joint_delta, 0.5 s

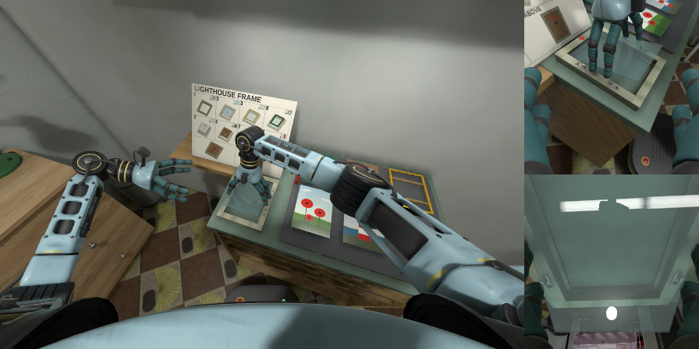R joints 63 0 -74 59 -106 94 -14, 451 46 44, -27 7 -96, -34 -94 3, 112, tips 19 -71 128, 19 72 127, -19 72 127, -19 -72 127. L joints 5 41 6 97 -76 89 -154, 444 238 152, 12 -89 -43, -97 -20 16, 112, tips 19 66 131, 19 -66 131, -19 -66 131, -19 66 131. Torso joints 760. Base. Camera 127 1 602, 60 -1 -80, -1 -100 0

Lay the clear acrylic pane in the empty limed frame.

R487518501523497481498500t500496498i500504498m500504498r500496498 B500500500
